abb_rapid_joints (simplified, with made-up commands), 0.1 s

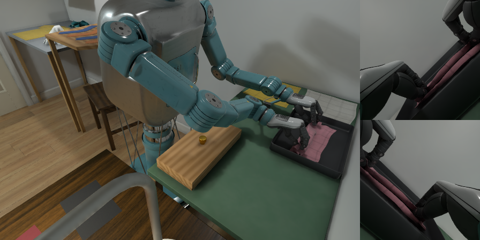R joints 72 -2 -103 71 -14 -83 107, 621 40 31, 64 -9 -77, 76 -7 64, 0, tips 13 37 125, 17 50 125, 4 47 125. L joints 24 23 -21 94 -2 -24 27, 643 208 30, 64 -9 -77, -75 16 -64, 0, tips 14 -37 125, 21 -49 125, 5 -49 125. Torso joints 231. Base. Camera 554 -647 552, -43 67 -60, 84 54 -1
T_ROB_R: MoveAbsJ [72.1,-1.8,-103.1,71.3,-13.7,-83.2,106.9], v10, fine, tool0;
T_ROB_R: g_MoveTo 0.0;
T_ROB_R: Set_thumb [13.3,36.9,125.3];
T_ROB_R: Set_index [17.1,50.0,125.2];
T_ROB_R: Set_middle [4.4,47.5,125.3];
T_ROB_L: MoveAbsJ [24.2,22.8,-21.2,94.5,-2.5,-24.3,26.6], v10, fine, tool0;
T_ROB_L: g_MoveTo 0.0;
T_ROB_L: Set_thumb [13.5,-37.2,125.2];
T_ROB_L: Set_index [21.2,-48.5,125.1];
T_ROB_L: Set_middle [5.1,-48.6,124.9];
Set_torso [231.1];
Set_base [0.0,0.0,0.0];

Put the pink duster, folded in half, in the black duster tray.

T_ROB_R: MoveAbsJ [72.7,-1.4,-101.5,71.9,-10.9,-82.1,105.0], v80, fine, tool0;
T_ROB_R: Set_thumb [17.1,61.1,115.8];
T_ROB_R: Set_index [19.3,35.8,119.1];
T_ROB_R: Set_middle [5.0,40.5,121.7];
T_ROB_L: MoveAbsJ [26.0,24.2,-22.9,94.8,0.0,-28.1,26.3], v80, fine, tool0;
T_ROB_L: Set_thumb [17.3,-61.2,115.8];
T_ROB_L: Set_index [19.2,-33.4,118.5];
T_ROB_L: Set_middle [5.0,-41.9,121.5];
Set_base [0.1,0.0,0.0];
